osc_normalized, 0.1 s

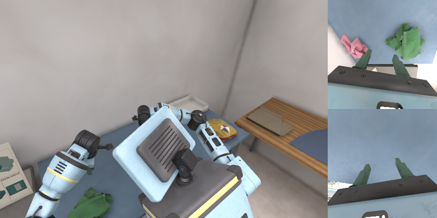R 558 -56 151, 0 -1 -100, 49 -87 1, 70. L 498 278 227, 26 8 -96, -88 43 -20, 60. Base. Camera -98 303 911, 66 -49 -57, -59 -81 2

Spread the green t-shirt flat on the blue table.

[0.000, 0.000, 0.000, 0.000, 0.000, 0.000, -0.28, 0.000, 0.000, 0.000, 0.000, 0.000, 0.000, -0.10, -0.004, 0.033, 0.013]
